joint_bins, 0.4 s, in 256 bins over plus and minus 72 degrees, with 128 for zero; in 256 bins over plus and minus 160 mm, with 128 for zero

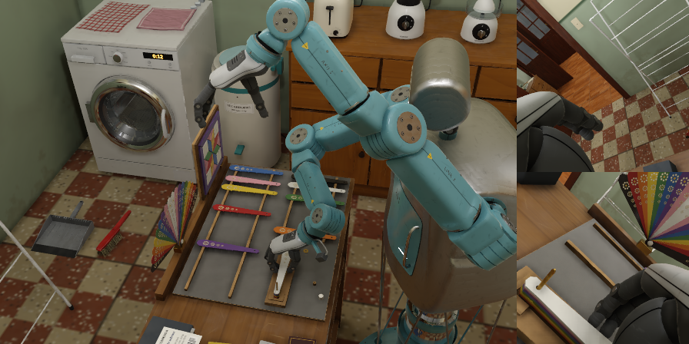R joints 68 21 -96 114 22 -103 112, 427 -64 46, 4 -1 -100, 94 -34 4, 22, tips 15 29 124, 24 66 125, 6 66 125. L joints 142 -13 -48 11 51 -105 22, 534 51 636, 0 0 -100, -100 0 0, 96, tips 15 12 123, 21 -106 124, 4 -106 125. Torso joints 313. Base. Camera 574 944 1225, -7 -77 -63, -99 12 -4

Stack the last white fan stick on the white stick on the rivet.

128 128 128 128 128 128 128 73 128 126 128 128 128 128 128 130 128 128 128 128 128 128 128 128 255 128 128 128 128 128 128 128 128 128 128 128 128 128
